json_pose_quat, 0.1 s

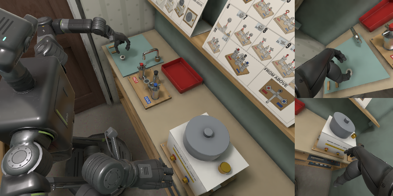R 361 -293 238, 0 0 -100, 100 0 0, 96, tips 15 -12 123, 21 106 124, 4 106 125, -13 107 122, -28 104 102. L 327 482 114, 0 -1 -100, -91 -42 0, 46, tips 15 -16 124, 24 -77 125, 6 -77 125, -10 -40 66, -21 -39 59. Base. Camera 347 -406 834, 8 56 -82, 99 -17 -2
{"right": {"position": [0.361, -0.293, 0.238], "rotation": [0.002, -0.707, -0.707, 0.000], "gripper": 0.096, "thumb": [0.015, -0.012, 0.123], "index": [0.021, 0.106, 0.124], "middle": [0.004, 0.106, 0.125], "ring": [-0.013, 0.107, 0.122], "little": [-0.028, 0.104, 0.102]}, "left": {"position": [0.327, 0.482, 0.114], "rotation": [0.003, 0.843, -0.538, 0.004], "gripper": 0.046, "thumb": [0.015, -0.016, 0.124], "index": [0.024, -0.077, 0.125], "middle": [0.006, -0.077, 0.125], "ring": [-0.010, -0.040, 0.066], "little": [-0.021, -0.039, 0.059]}, "base": [0.000, 0.000, 0.000]}

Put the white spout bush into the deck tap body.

{"right": {"position": [0.361, -0.292, 0.237]}, "left": {"position": [0.316, 0.504, 0.088], "rotation": [0.002, 0.843, -0.538, 0.003], "little": [-0.022, -0.039, 0.059]}}
